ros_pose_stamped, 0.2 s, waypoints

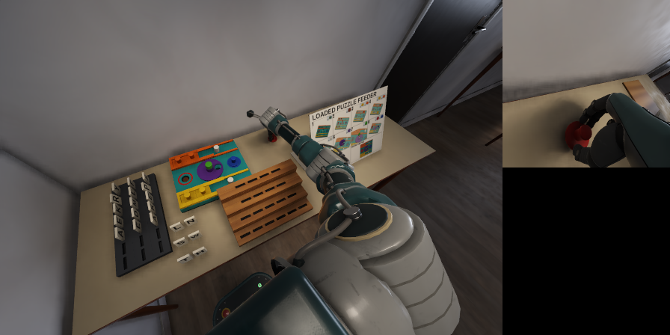R 603 -517 30, 0 0 -100, 47 -88 0, 33, tips 15 23 125, 24 71 126, 7 71 125, -10 40 66, -21 39 59. Base. Head -34 54. Camera 114 -47 695, 48 -33 -82, -57 -82 0
pose: {position: {x: 0.6031, y: -0.5173, z: 0.0296}, orientation: {x: 0.971, y: 0.240, z: 0.000, w: 0.001}}
gripper: {position: 0.0333}
thumb: {thumb_x: 0.0150, thumb_y: 0.0227, thumb_z: 0.1245}
index: {index_x: 0.0239, index_y: 0.0711, index_z: 0.1256}
middle: {middle_x: 0.0066, middle_y: 0.0709, middle_z: 0.1251}
ring: {ring_x: -0.0102, ring_y: 0.0401, ring_z: 0.0658}
little: {little_x: -0.0211, little_y: 0.0391, little_z: 0.0594}
base: {forward: 0.0000, left: 0.0000, turn_left: 0.000}
head: {pan: -0.602, tilt: 0.951}

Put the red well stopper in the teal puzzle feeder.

pose: {position: {x: 0.6030, y: -0.5174, z: 0.0297}, orientation: {x: 0.970, y: 0.241, z: 0.000, w: 0.003}}
gripper: {position: 0.0165}
thumb: {thumb_x: 0.0151, thumb_y: 0.0317, thumb_z: 0.1245}
index: {index_x: 0.0240, index_y: 0.0608, index_z: 0.1257}
middle: {middle_x: 0.0066, middle_y: 0.0625, middle_z: 0.1251}
ring: {ring_x: -0.0103, ring_y: 0.0401, ring_z: 0.0657}
little: {little_x: -0.0207, little_y: 0.0391, little_z: 0.0596}
base: {forward: 0.0001, left: 0.0000, turn_left: 0.000}
head: {pan: -0.600, tilt: 0.951}
